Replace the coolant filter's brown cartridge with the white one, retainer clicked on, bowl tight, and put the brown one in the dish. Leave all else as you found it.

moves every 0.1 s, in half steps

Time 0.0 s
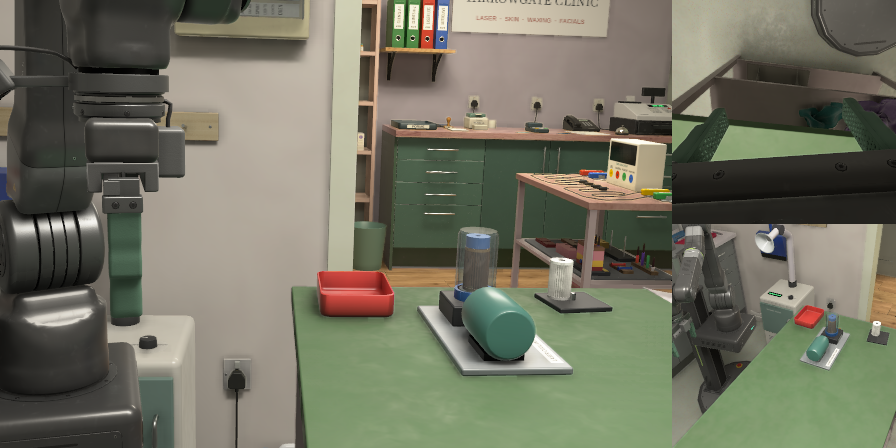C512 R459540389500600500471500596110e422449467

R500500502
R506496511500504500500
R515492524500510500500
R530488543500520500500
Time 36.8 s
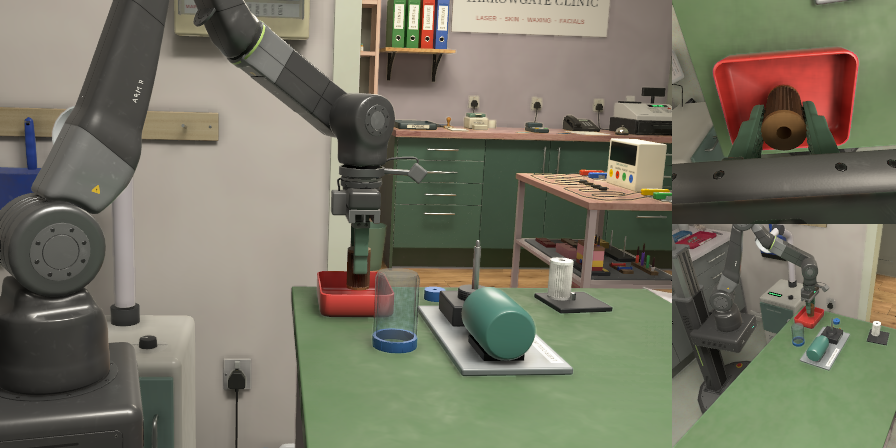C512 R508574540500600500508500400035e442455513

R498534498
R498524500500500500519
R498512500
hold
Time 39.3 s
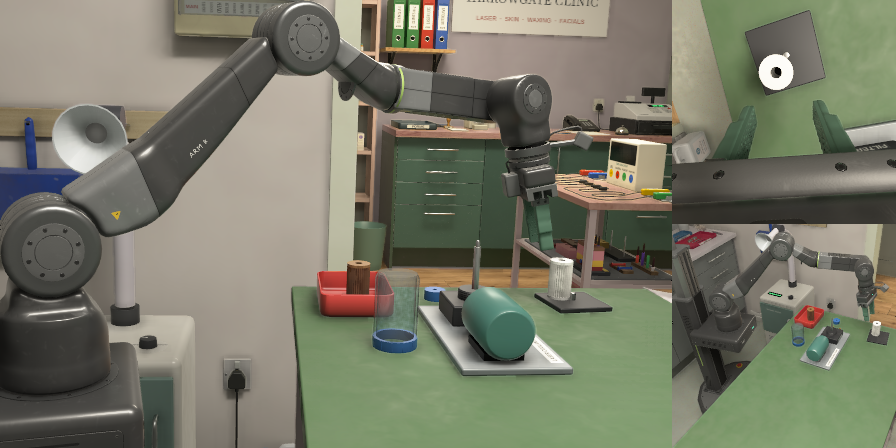C512 R585563550522597500500500400054e482486525

R568500506502502492500
R544498505501500494500
R520496504
hold
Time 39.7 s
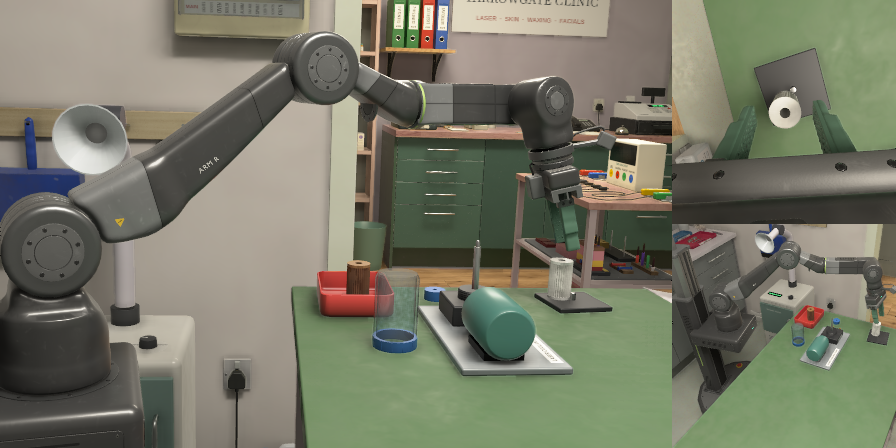C512 R593563551525597500500500400054e489496527

R498498498
hold
R498502500
R496516499
R494532499
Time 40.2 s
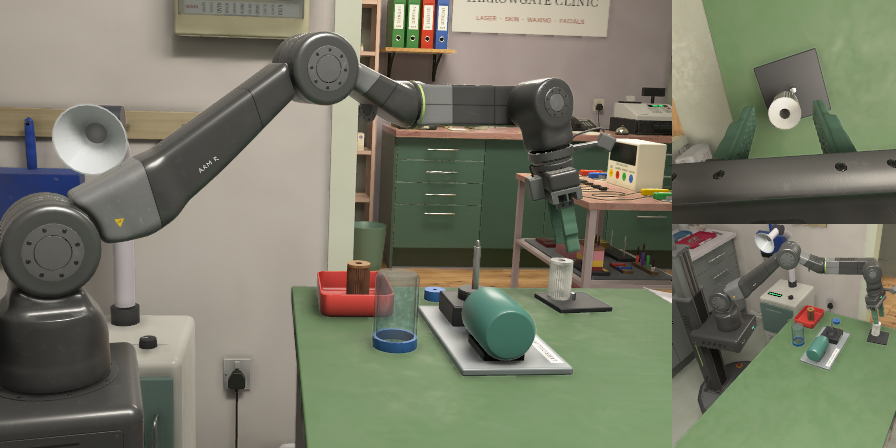C512 R593564551525597500500500400054e489496527

R494546499
R496552499
R498546500
R498536500
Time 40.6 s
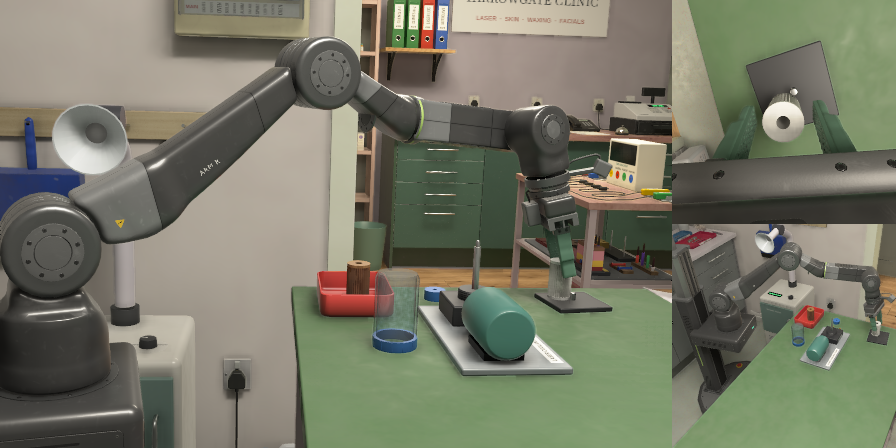C512 R592575551525597500500500400054e490498527

R498518500
R496506499
hold
R498498500500502500477
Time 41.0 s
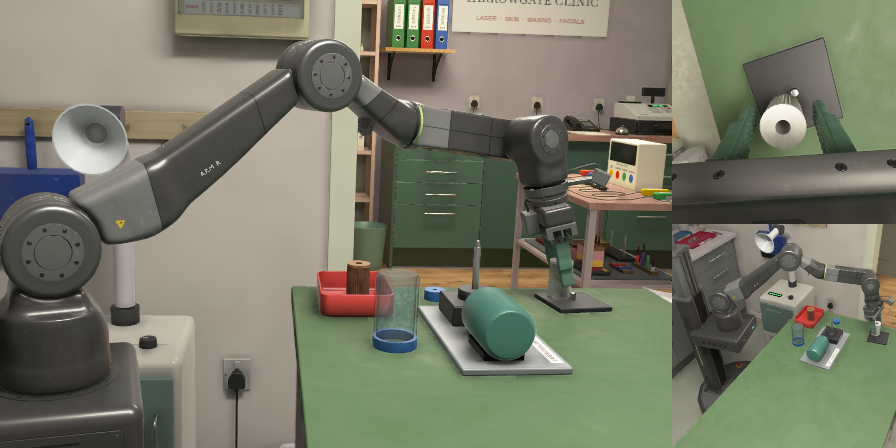C512 R592578551526597500500500400054e490498528

hold
hold
R498498498
hold
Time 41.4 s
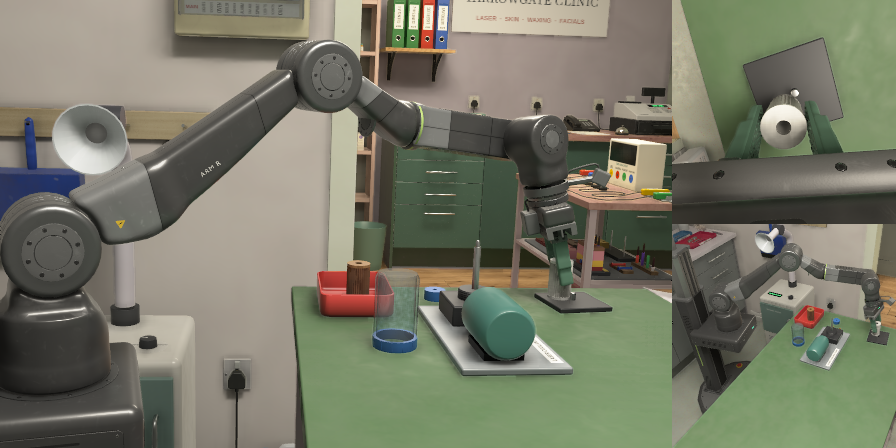C512 R592578551525597500499500400036e491498528

hold
R498490500
R498474500
R498450500
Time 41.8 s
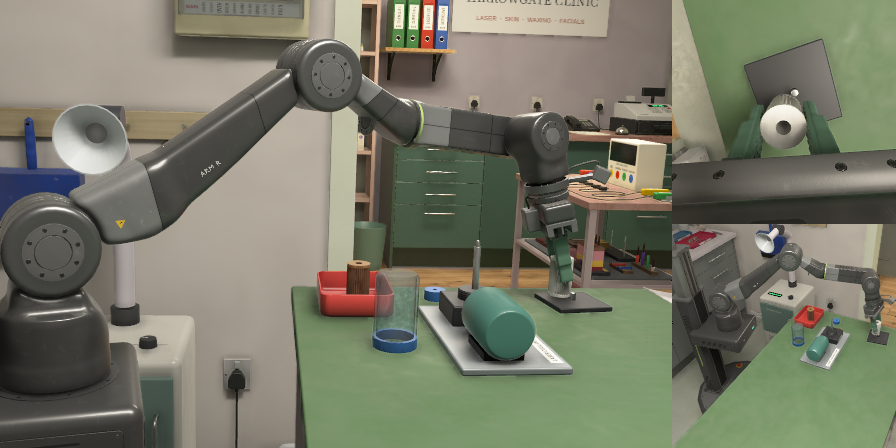C512 R592576551525597500499500400036e490498528

R498426498
R497408497
R491400492
R479404483
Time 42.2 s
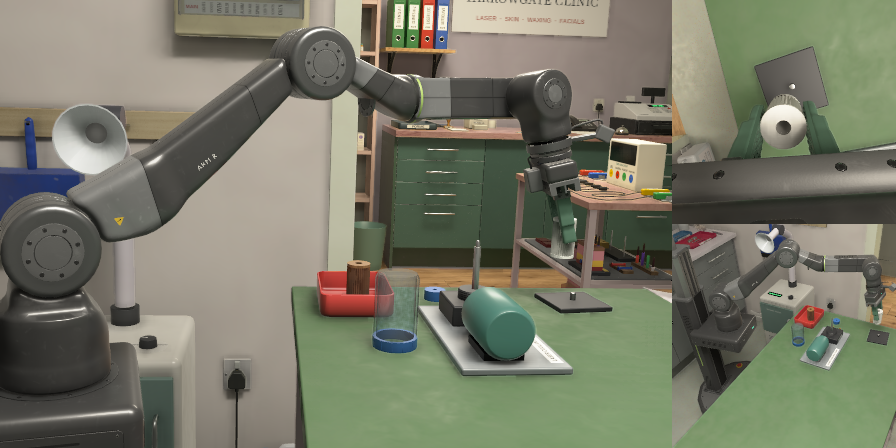C512 R592558551526597500499500400036e488493526

R462412469
R444432455500502500500
R431456442500506500500
R424478437500508500500
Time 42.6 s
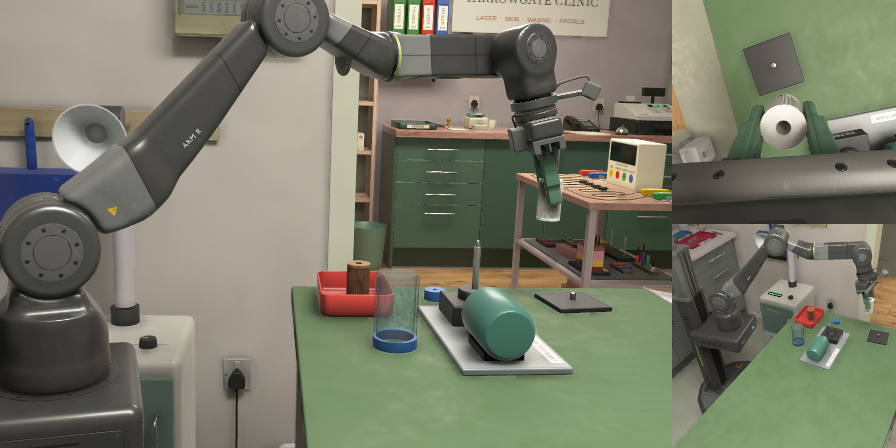C512 R581543542526597500497500400036e477478519

R420490436498506500500
R418498435498504500500
R418498435500506502500
R422498436500506502500
